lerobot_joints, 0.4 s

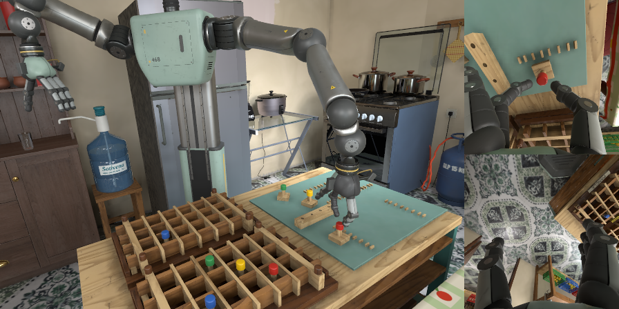R joints 133 45 -128 114 -74 24 63, 485 -268 442, 0 0 -100, 0 100 0, 126, tips 0 -75 145, 23 74 147, 0 74 147, -23 74 147. L joints 73 61 -119 54 -51 19 -65, 440 625 89, -7 -3 -100, 91 42 -7, 30, tips 0 24 145, 23 -101 131, 0 -23 146, -23 -102 129. Torso joints 926. Base. Camera 1210 511 542, -92 -24 -32, -23 97 -6
{"right_j1.pos": 133.1, "right_j2.pos": 45.4, "right_j3.pos": -127.8, "right_j4.pos": 114.5, "right_j5.pos": -73.7, "right_j6.pos": 24.2, "right_j7.pos": 62.8, "right_grip.pos": 100, "right_thumb_x.pos": 0.0, "right_thumb_y.pos": -75.3, "right_thumb_z.pos": 145.1, "right_index_x.pos": 23.0, "right_index_y.pos": 73.7, "right_index_z.pos": 146.7, "right_middle_x.pos": 0.0, "right_middle_y.pos": 73.7, "right_middle_z.pos": 146.7, "right_ring_x.pos": -23.0, "right_ring_y.pos": 73.7, "right_ring_z.pos": 146.7, "left_j1.pos": 72.7, "left_j2.pos": 61.3, "left_j3.pos": -119.4, "left_j4.pos": 53.8, "left_j5.pos": -51.2, "left_j6.pos": 18.8, "left_j7.pos": -65.0, "left_grip.pos": 23, "left_thumb_x.pos": 0.0, "left_thumb_y.pos": 24.4, "left_thumb_z.pos": 144.8, "left_index_x.pos": 23.0, "left_index_y.pos": -100.6, "left_index_z.pos": 131.0, "left_middle_x.pos": 0.0, "left_middle_y.pos": -22.8, "left_middle_z.pos": 146.3, "left_ring_x.pos": -23.0, "left_ring_y.pos": -102.2, "left_ring_z.pos": 129.4, "t1.pos": 926.0, "forward.pos": 0.0, "left.pos": 0.0, "turn_left.pos": 0.0}

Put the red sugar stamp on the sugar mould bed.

{"right_j1.pos": 133.1, "right_j2.pos": 45.4, "right_j3.pos": -127.8, "right_j4.pos": 114.5, "right_j5.pos": -73.7, "right_j6.pos": 24.2, "right_j7.pos": 62.8, "right_grip.pos": 100, "right_thumb_x.pos": 0.0, "right_thumb_y.pos": -75.3, "right_thumb_z.pos": 145.1, "right_index_x.pos": 23.0, "right_index_y.pos": 73.6, "right_index_z.pos": 146.8, "right_middle_x.pos": 0.0, "right_middle_y.pos": 73.6, "right_middle_z.pos": 146.8, "right_ring_x.pos": -23.0, "right_ring_y.pos": 73.6, "right_ring_z.pos": 146.8, "left_j1.pos": 72.8, "left_j2.pos": 61.4, "left_j3.pos": -119.3, "left_j4.pos": 54.3, "left_j5.pos": -51.3, "left_j6.pos": 18.4, "left_j7.pos": -64.8, "left_grip.pos": 24, "left_thumb_x.pos": 0.0, "left_thumb_y.pos": 24.4, "left_thumb_z.pos": 144.8, "left_index_x.pos": 23.0, "left_index_y.pos": -102.8, "left_index_z.pos": 128.9, "left_middle_x.pos": 0.0, "left_middle_y.pos": -23.3, "left_middle_z.pos": 146.2, "left_ring_x.pos": -23.0, "left_ring_y.pos": -101.7, "left_ring_z.pos": 129.9, "t1.pos": 926.0, "forward.pos": 0.0, "left.pos": 0.0, "turn_left.pos": 0.0}
